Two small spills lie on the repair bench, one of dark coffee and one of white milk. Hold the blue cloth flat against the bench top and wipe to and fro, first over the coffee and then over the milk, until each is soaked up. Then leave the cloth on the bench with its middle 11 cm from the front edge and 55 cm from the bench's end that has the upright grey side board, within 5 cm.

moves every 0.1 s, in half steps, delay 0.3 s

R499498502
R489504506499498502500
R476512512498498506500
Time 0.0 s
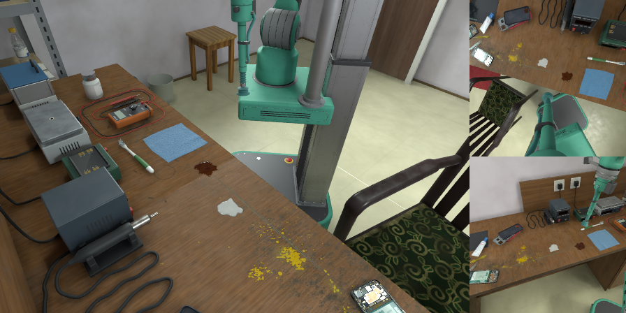C541 R505587409505599485410511542040e537519510

R457522521496496509500
R438532529497492514500
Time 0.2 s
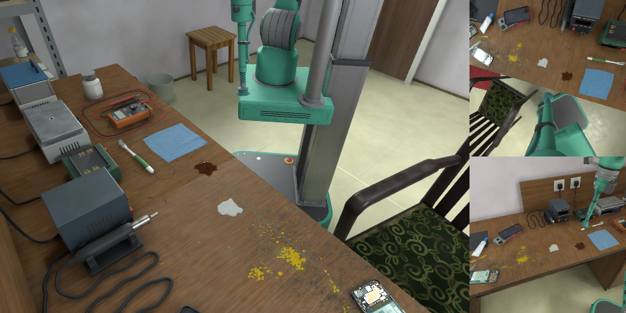C541 R505587410505599485410511542040e537519510

R427542535495490517500
R425546534495490517500
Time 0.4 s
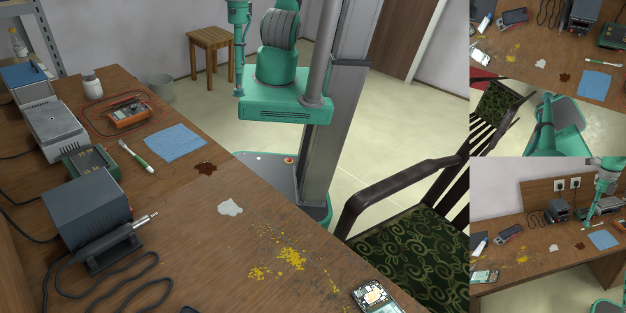C541 R501589411503599484409509541040e538520511

R425548534497492518500
R426552532496492520500
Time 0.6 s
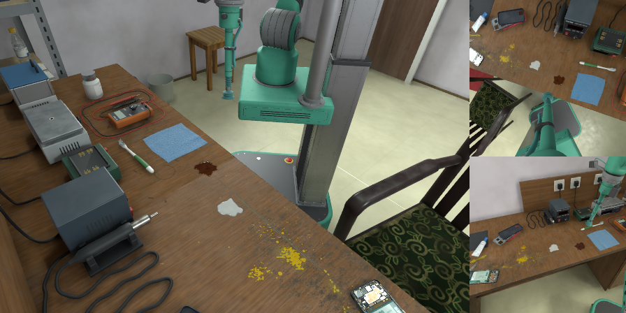C541 R494593414498598482407505537040e539521513

R429554531496490520500
R431556530496490520500
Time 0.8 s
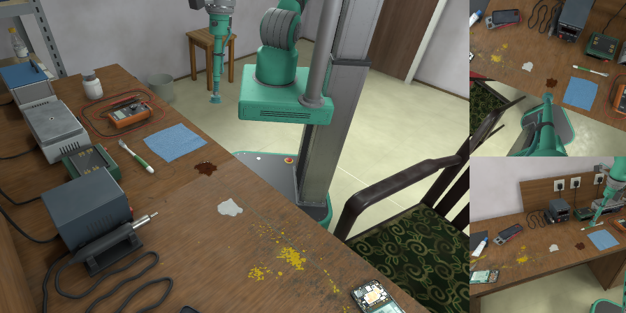C541 R488597417494598480406502534040e540523516

R434560529497492518500
R438562529497492518500
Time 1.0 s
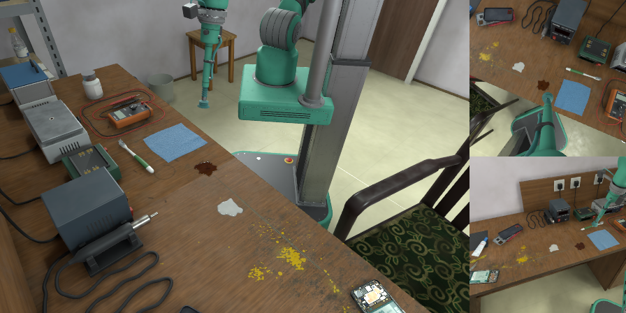C541 R479603420488597479405496531040e541524517

R444566526500492515500
R451564523501490509500
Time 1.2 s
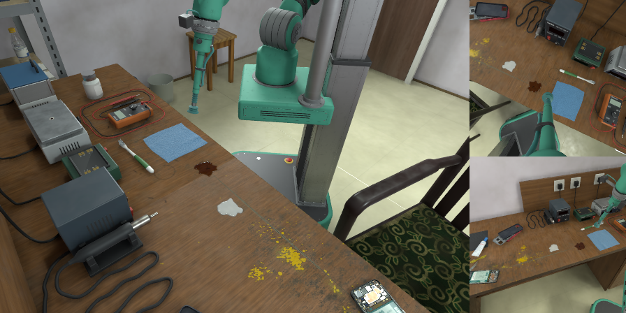C541 R470611424481595476404488527040e542525518

R462554519500492504500
R475538513501496503500
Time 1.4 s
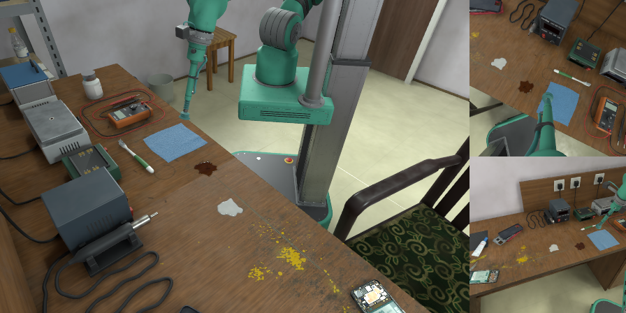C541 R465617427478594475404484525040e542525518

R486520507501498503500
R495506502
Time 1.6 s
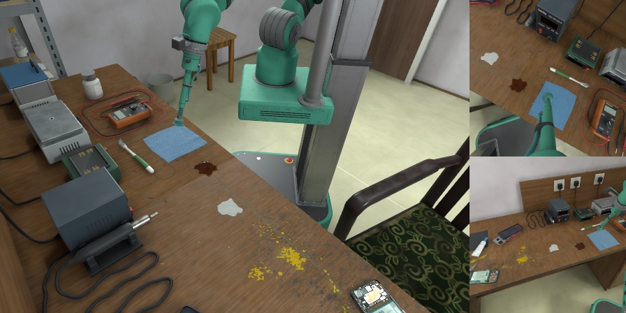C541 R458626430476594474404481520040e541525516

hold
hold
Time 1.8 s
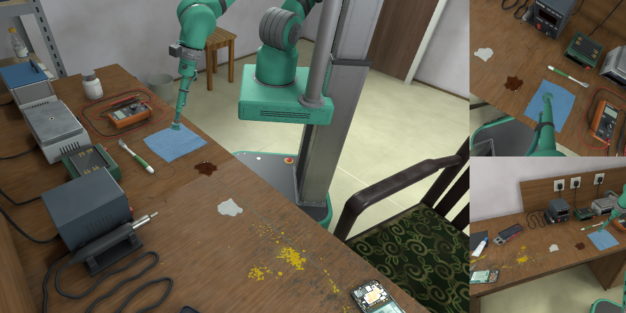C541 R456629431476594474404480519040e539525515

hold
hold
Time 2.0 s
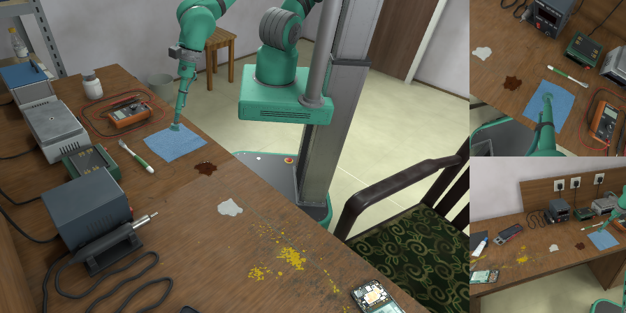C541 R456630431475593474404480519040e539525514

hold
R499496502
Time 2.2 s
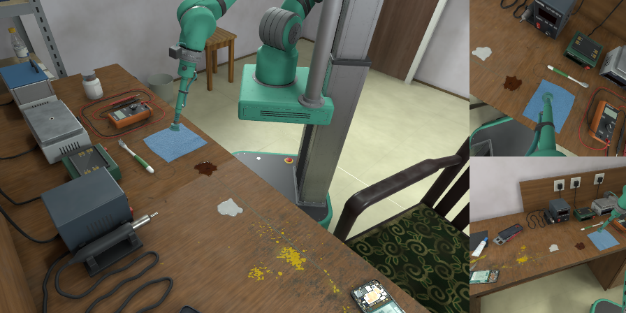C541 R456630431475593474404480519040e539525514

hold
hold
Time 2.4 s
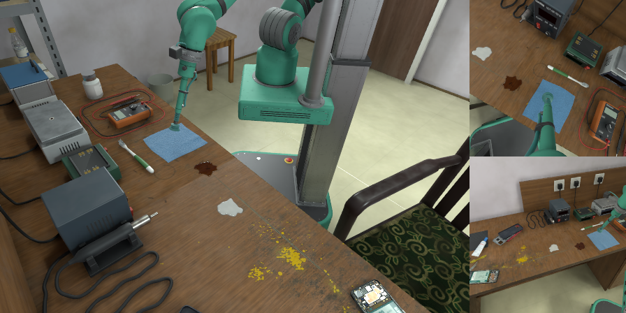C541 R456630431475593474404479519040e539525514

R500504500
R502522501
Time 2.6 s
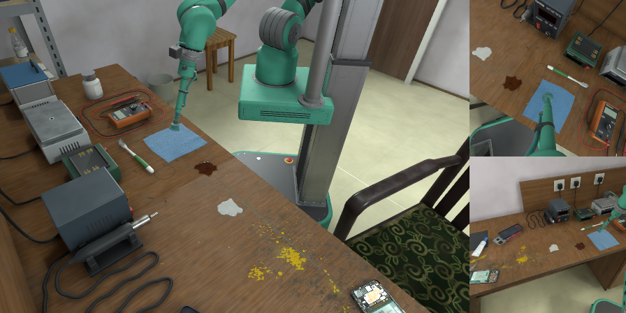C541 R456629431475593474404479519040e539525514

R502544501
R502556501
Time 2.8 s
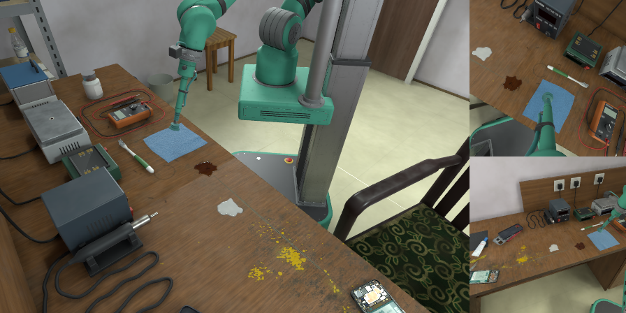C541 R456629431475593474404479519040e539525514

R502558501
R502550501
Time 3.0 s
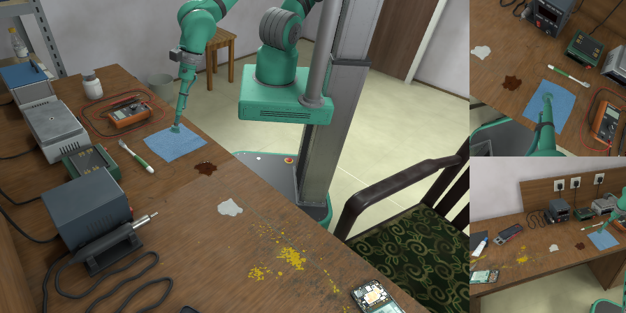C541 R456633431475593474404480519040e538525514

R499544502
R499538502
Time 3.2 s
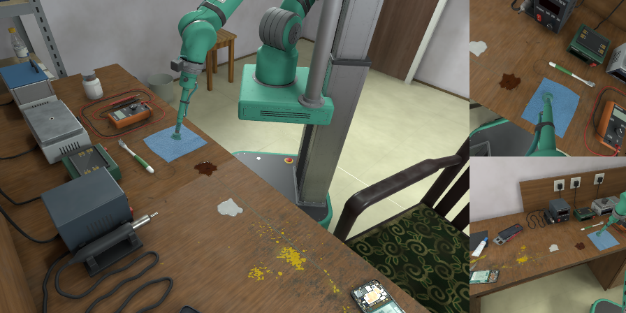C541 R456639431475593475404480519040e536525512

R501534498500498500500
R509522489500496500500
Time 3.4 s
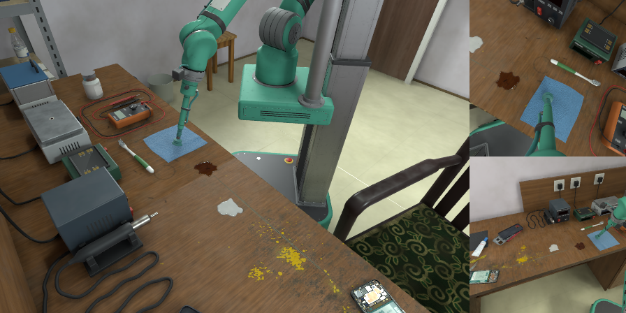C541 R457645431475593475404480519040e534525510

R521512474500492500500
R535504452499486502500
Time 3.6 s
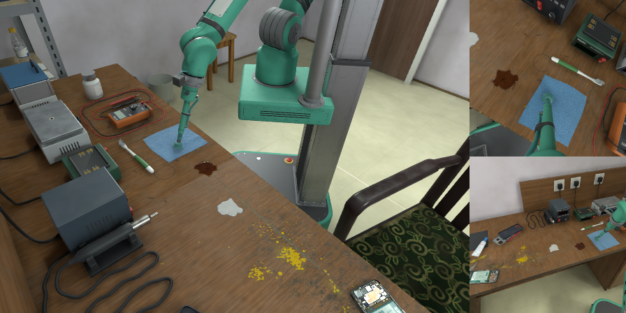C541 R456649431475593474404480519040e533525508

R547504433499480502500
R558502422498478499500
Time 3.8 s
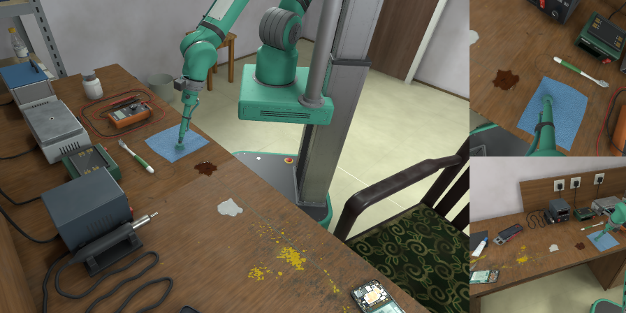C541 R457650429476594474404480518040e531526507

R564502418498476499500
R569502416498476499500
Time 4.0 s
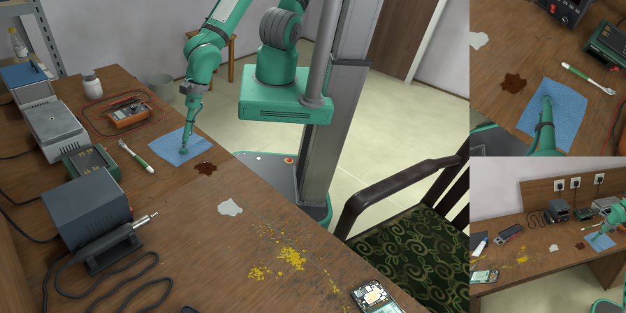C541 R462650423477593473403479511040e531526505

R570502419496478498500
R566502423496478500500
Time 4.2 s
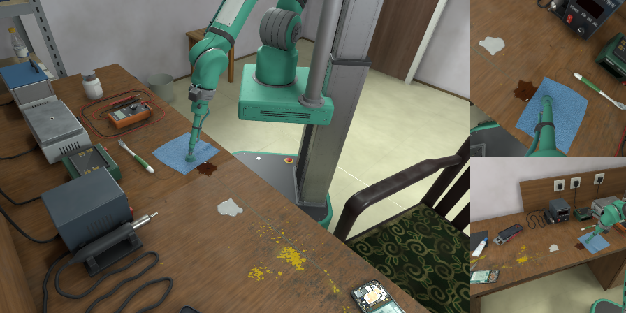C541 R466650416478593472402479505040e530526503

R559502429496480500500
R546502447498486499500
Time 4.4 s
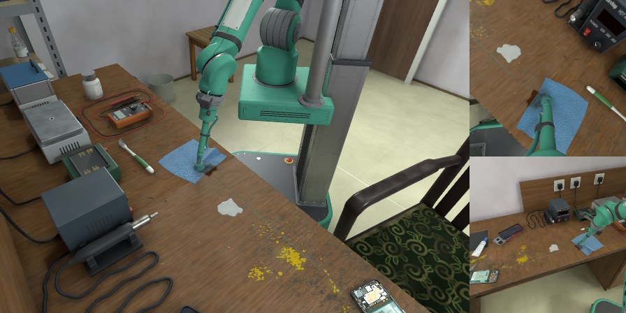C541 R475650405482593469402479494040e530526499

R528502468498492499500
R503502499496498498500
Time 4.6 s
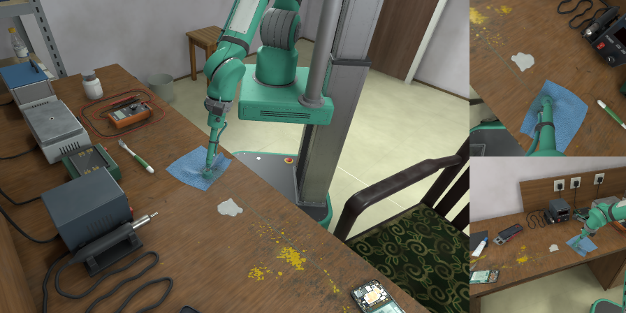C541 R482650397483593467403478487040e530527496

R480502528498506499500
R458502554500514500500
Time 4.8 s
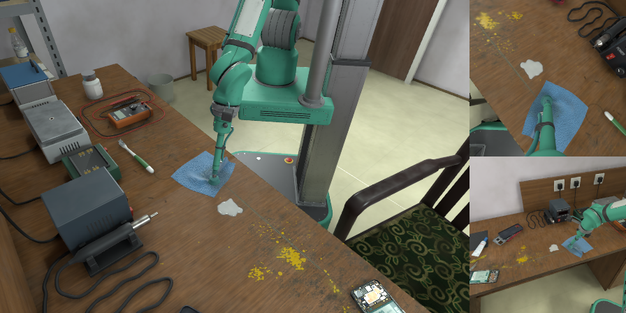C541 R486651392485593467404478483040e530528493

R446504568501516498500
R450504564501516498500
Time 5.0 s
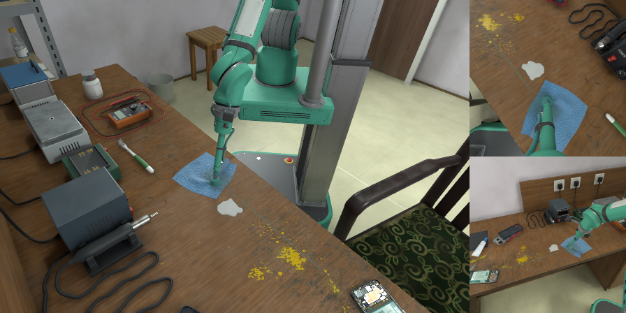C541 R486650392485593466404478483040e530528492

R466504546500512500500
R493504512502502501500
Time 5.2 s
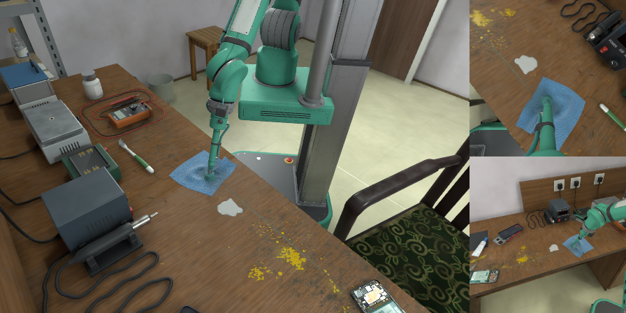C541 R481650398483593467403478489040e530527495

R519504480502494501500
R544504451500486500500
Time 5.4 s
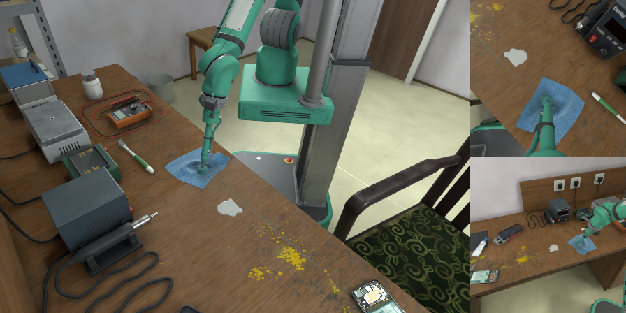C541 R476650404482593468402479494040e530526498

R555502436497482501500
R550502443497484501500
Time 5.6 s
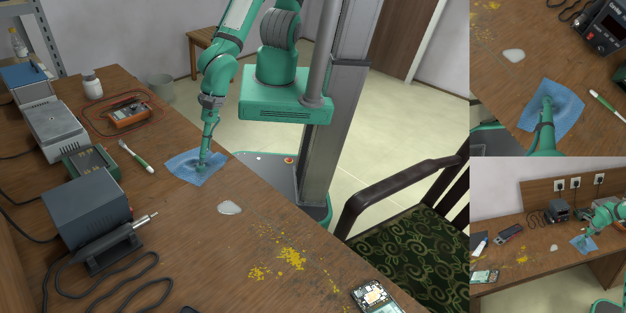C541 R475650405482593468402479494040e530526498

R536502461498490499500
R509502495498498499500
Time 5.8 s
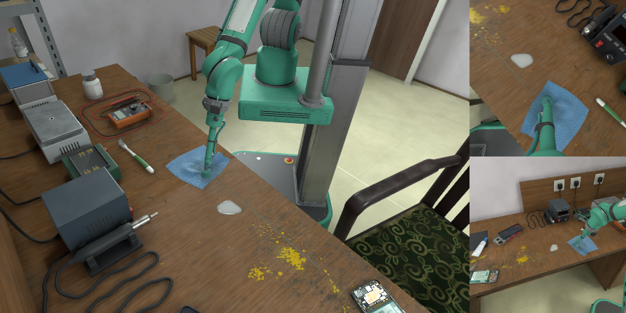C541 R481651398484593467403479488040e530526496

R480502527500506500500
R458504554501514498500
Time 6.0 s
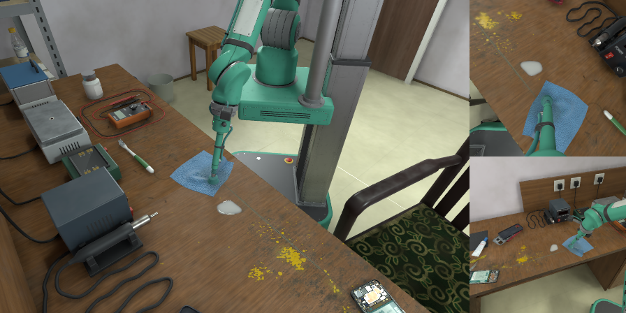C541 R486650392485593466404478483040e530527493

R446504568501518498500
R452504564500516500500
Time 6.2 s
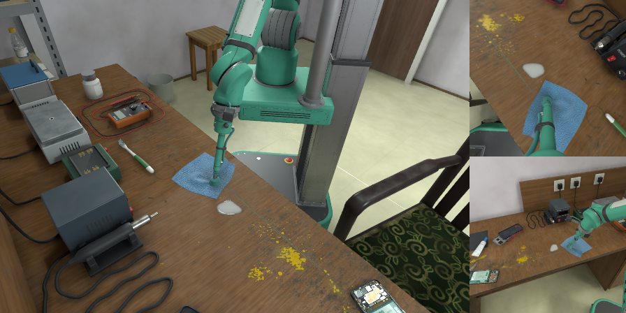C541 R486650392485593466404478483040e530527492

R466504546502510501500
R493504512502502501500
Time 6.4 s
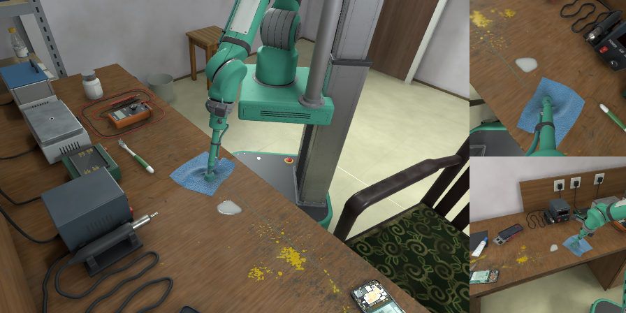C541 R481650398484593467403479489040e530526494

R519504480500494500500
R542502450500486500500
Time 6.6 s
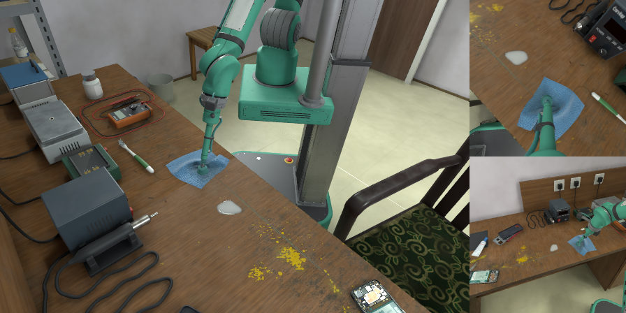C541 R476650404482593467402479494040e530526498

R555502436500482500500
R552502443497484501500
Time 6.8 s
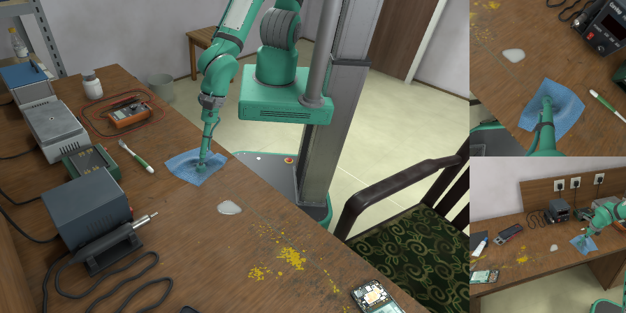C541 R475650405482593468402479494040e530525498

R536502461497490501500
R507502494498498499500
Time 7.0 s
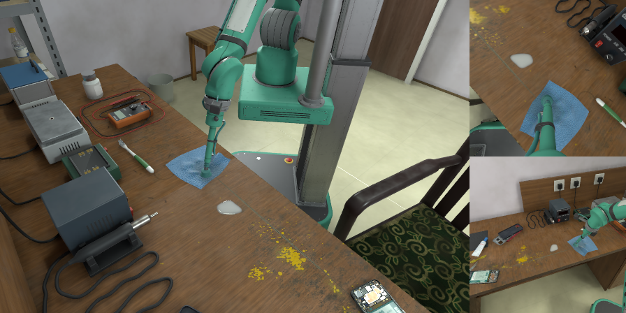C541 R481650398484593467403479488040e529526496

R481502525498506499500
R458502554501514498500
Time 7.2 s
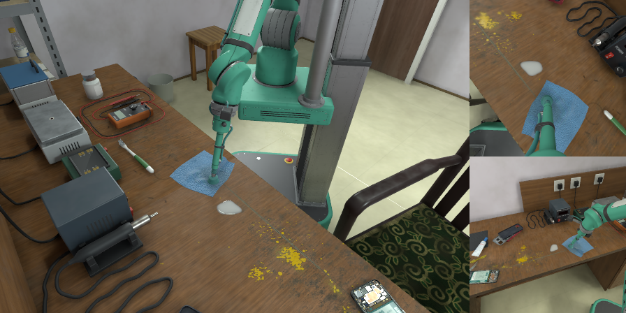C541 R486650392485593466404478483040e529526493

R445504570501518498500
R450504564500516500500
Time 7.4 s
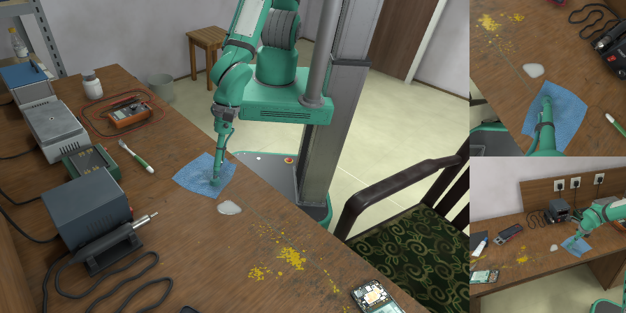C541 R486650392485593466404478483040e530526492

R463504548502512501500
R480504528
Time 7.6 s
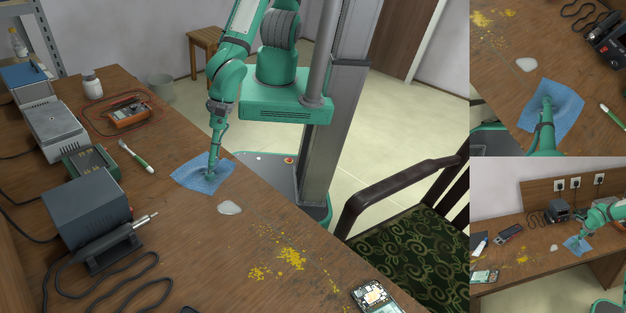C541 R481650398484593467403479489040e529526494

hold
hold
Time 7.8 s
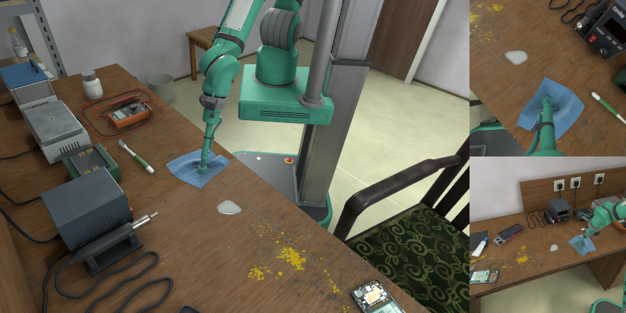C541 R477650403482593467402479493040e530525497

hold
R509504495500498500500
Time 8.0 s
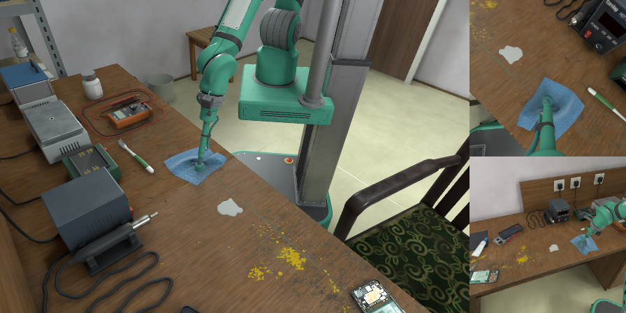C541 R474650406481593468402479496040e529525498

R518504482500494500500
R532502464498490499500
